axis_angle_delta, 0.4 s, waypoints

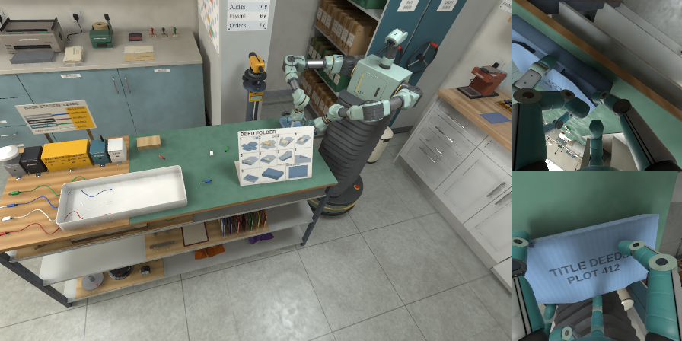R 412 -267 42, -15 -14 -98, -90 -39 20, 131, tips 0 -100 136, 47 14 146, -60 37 147. L 397 -150 43, 27 -43 -86, -47 73 -51, 10, tips 0 0 146, 17 -10 108, -16 -10 108. Base. Camera 1660 519 1162, -51 -43 -74, -72 69 10

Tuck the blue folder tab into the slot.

right position: -3.4 -1.4 0.1; rotation: 0.04 0.10 -0.99 21.4; gripper: 12.6; thumb: 0.0 0.1 0.0; index: -1.4 1.1 0.1; middle: -0.2 -0.1 0.0
left position: 0.0 0.0 -0.6; rotation: 0.79 0.48 0.38 0.5; gripper: 1.9; thumb: 0.0 1.4 0.7; index: -0.1 0.0 0.0; middle: 0.0 0.0 0.0
base: 0.0 0.0 0.0
